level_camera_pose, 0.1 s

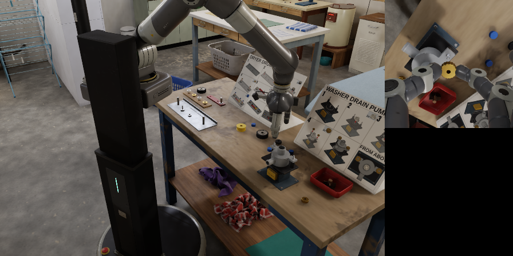R 312 674 1094, 0 100 2, 34 -2 94, 18, tips 0 -23 175, 30 94 176, 0 19 177, -30 95 176. Base. Camera 866, -1 51 86, 100 2 0
R578669523500600502534498594018t500500500i500500500m500500500r500500500 B500500500

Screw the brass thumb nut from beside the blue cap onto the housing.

R578669523500600501532498595004t500515494m500477490
